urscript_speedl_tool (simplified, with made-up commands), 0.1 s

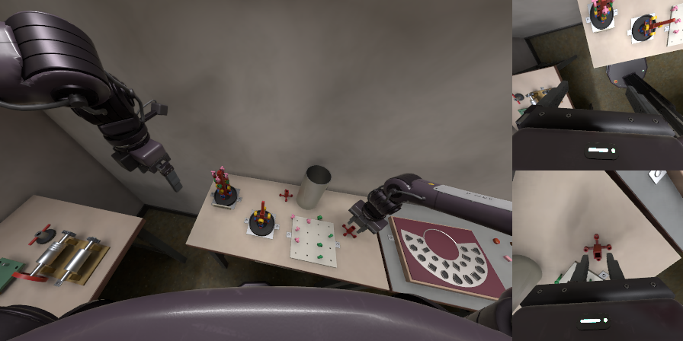R 406 689 257, 0 100 -1, 54 0 -84, 33. L -246 351 259, 0 100 0, 87 0 -48, 110. Base. Camera 756, 0 78 62, 100 0 0

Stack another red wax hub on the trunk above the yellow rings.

right: speedl(in_tool([0.007, 0.003, 0.084, 0.00, 0.00, 0.00]), a=5)
right: rq_move(178)
left: speedl(in_tool([0.000, 0.000, 0.000, 0.00, 0.00, 0.00]), a=5)
left: rq_move(0)
set_base([0.000, 0.000, 0.00])
